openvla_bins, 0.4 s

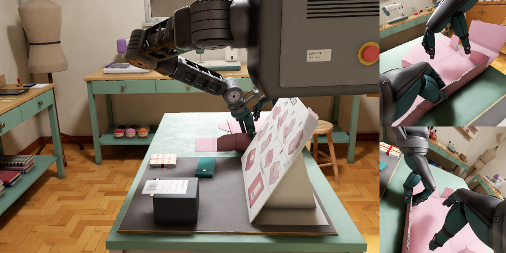R 309 -26 1493, 3 95 31, -82 -16 56, 96, tips 15 -10 124, 20 100 126, 4 104 125, -13 105 122. L 239 42 1442, 29 95 7, -23 14 -96, 0, tips 14 -39 124, 20 -53 125, 4 -52 125, -12 -50 120. Base. Camera 1362, -3 -95 -31

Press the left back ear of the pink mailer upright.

128 128 128 128 128 128 255 128 128 128 128 128 128 128 128 128 128 128 128 128 127 128 128 128 128 0 128 128 127 129 129 127 128 128 128 128 129 128 128 128 128
